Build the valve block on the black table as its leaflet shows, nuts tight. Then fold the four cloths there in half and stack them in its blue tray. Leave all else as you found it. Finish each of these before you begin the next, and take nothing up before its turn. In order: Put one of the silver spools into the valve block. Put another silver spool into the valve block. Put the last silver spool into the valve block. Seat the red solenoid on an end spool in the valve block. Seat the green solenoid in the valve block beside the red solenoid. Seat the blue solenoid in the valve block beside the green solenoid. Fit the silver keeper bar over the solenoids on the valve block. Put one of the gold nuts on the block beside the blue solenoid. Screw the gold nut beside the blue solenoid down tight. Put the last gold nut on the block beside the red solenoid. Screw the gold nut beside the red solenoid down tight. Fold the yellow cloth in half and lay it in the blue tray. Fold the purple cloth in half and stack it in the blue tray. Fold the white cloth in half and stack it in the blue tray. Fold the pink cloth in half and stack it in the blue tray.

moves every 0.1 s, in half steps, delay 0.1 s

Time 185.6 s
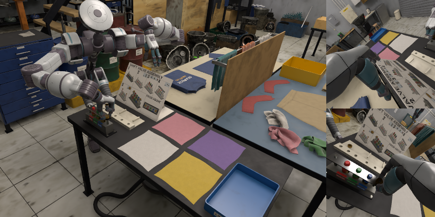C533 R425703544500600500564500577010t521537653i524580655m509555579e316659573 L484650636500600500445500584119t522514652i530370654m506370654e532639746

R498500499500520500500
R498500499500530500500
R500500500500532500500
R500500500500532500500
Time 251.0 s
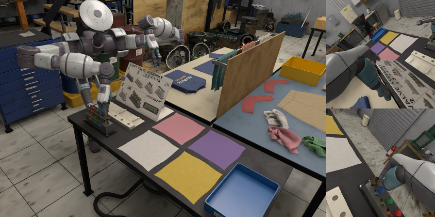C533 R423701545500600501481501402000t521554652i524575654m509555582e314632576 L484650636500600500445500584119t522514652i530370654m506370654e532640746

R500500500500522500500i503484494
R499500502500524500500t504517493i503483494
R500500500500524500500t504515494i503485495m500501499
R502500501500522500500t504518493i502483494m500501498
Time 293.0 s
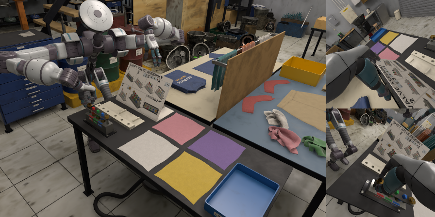C533 R391702572500600500565500576015t523534654i523583655m509555587e273645586 L483650636500600500445500584119t522514652i530370654m506370654e532640746

Rt484506500i516495500
Rt484509500i515492500
Rt492509500i508491500
Rt501509499i500491499
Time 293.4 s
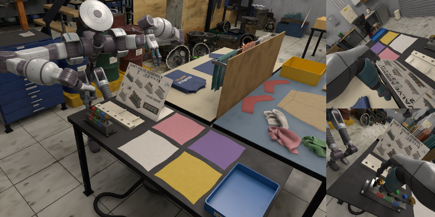C533 R391702572500600500565500576007t505539654i541578655m509555587e273645586 L484650636500600500445500584119t522514652i530370654m506370654e532640746

Rt507510499i495491498
Rt507509499i494492498
Rt507505500i496496499
Rt508504500i496497499
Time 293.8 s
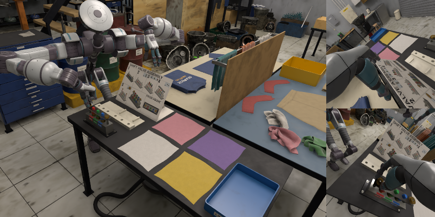C533 R391702572500600500565500576000t506545654i538572655m509555587e273645586 L484650636500600500445500584119t522514652i530370654m506370654e532640746

Rt510504499i496497498
Rt511504498i494497498
Rt512504498i493497498
Rt512505498i492496498
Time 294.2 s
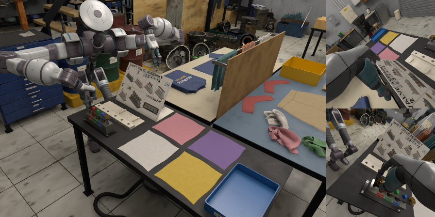C533 R391702572500600500565500576004t511541654i534576655m509555587e273645586 L484650636500600500445500584119t522514652i530370654m506370654e532640746

Rt512506498i493495498
Rt510508498i495493498
hold
Rt502498500i498502500
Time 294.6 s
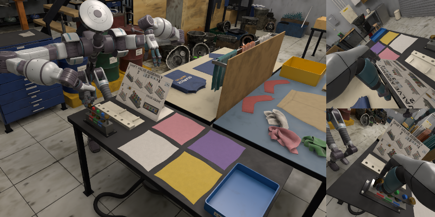C533 R391702573500600500565500576009t522538654i525580655m509555587e273645586 L484650636500600500445500584119t522514652i530370654m506370654e532640746

Rt500495500i499504500
Rt498495500i501504500
Rt492498500i507501500
Rt486503500i514497500
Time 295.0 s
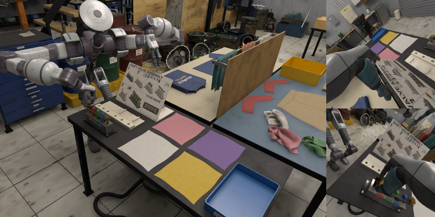C533 R391702572500600500565500576016t522533654i524584655m509555587e273645586 L484650636500600500445500584119t522514652i530370654m506370654e532640746

Rt483508500i516493500
Rt488509499i511492499
Rt497509499i503492499
Rt505510499i497491498
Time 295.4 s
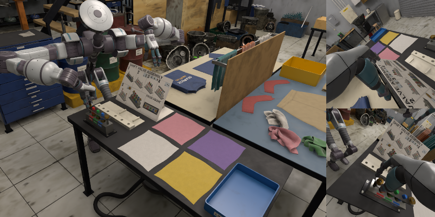C533 R391702572500600500565500576004t504541653i542576655m509555587e273645586 L484650636500600500445500584119t522514652i530370654m506370654e532640746

Rt507509499i494491498
Rt508506500i496494499
Rt508505500i496496499
Rt509504500i496497499
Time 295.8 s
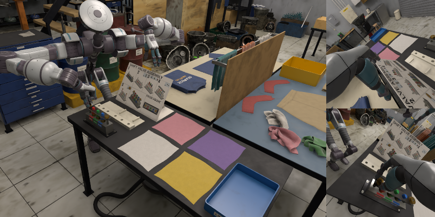C533 R391702572500600500565500576000t507544653i538572655m509555587e273645586 L483650636500600500445500584119t522514652i530370654m506370654e532640746

Rt510504499i494498498
Rt511504498i493498498
Rt512505498i493497498
Rt511507498i493496499
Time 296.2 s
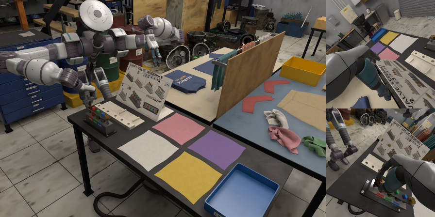C533 R391702572500600500565500576006t513539654i532576655m509555587e273645586 L483650636500600500445500584119t522514652i530370654m506370654e532640746

Rt510508498i494494498
hold
Rt502499500i497502500
Rt500496499i498505500
